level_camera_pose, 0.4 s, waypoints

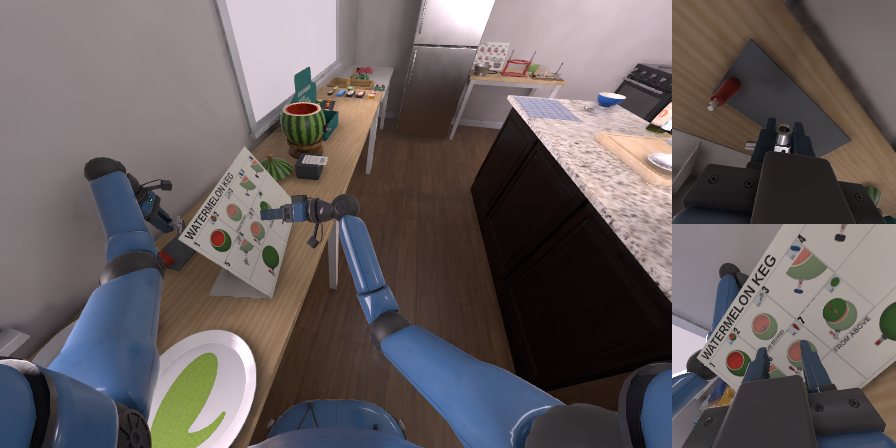R -190 446 473, -96 24 16, 28 61 75, 44. L -562 541 518, 13 99 9, -33 -5 94, 24. Base. Camera 632, 0 72 70, 100 0 0
R453611368404524516528561575044 L360635379513599509467495594024 B500500500

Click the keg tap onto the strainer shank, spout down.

R452611368404525516528560575044 L357599386492592539473461588011
